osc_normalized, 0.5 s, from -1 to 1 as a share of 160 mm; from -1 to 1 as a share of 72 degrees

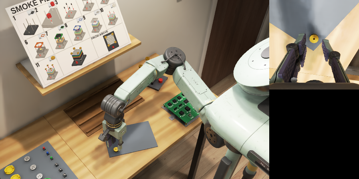R 511 316 54, 0 0 -100, -97 -25 0, 33. Base. Camera -129 732 1164, 54 -44 -71, -62 -78 1

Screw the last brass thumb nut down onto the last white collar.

[-0.003, 0.008, -0.152, 0.000, 0.000, 0.000, 0.45, 0.000, 0.000, 0.000]
